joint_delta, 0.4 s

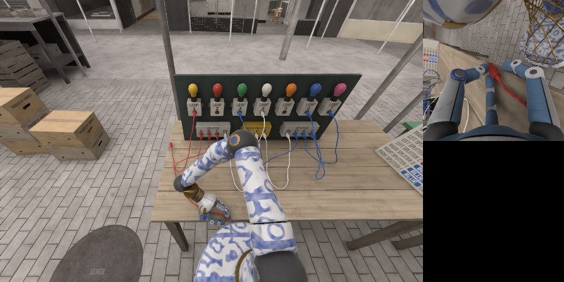R joints -4 73 46 108 -54 93 25, 287 86 11, -35 -76 -55, 24 50 -83, 24, tips 0 -17 148, 24 13 147, -16 0 146. Torso joints 569. Base. Head 0 46. Camera 20 151 775, 70 0 -72, 0 -100 0

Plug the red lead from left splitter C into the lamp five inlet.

R502504499499500498496493t500502498i496499499m507505500 B500500500 E499500
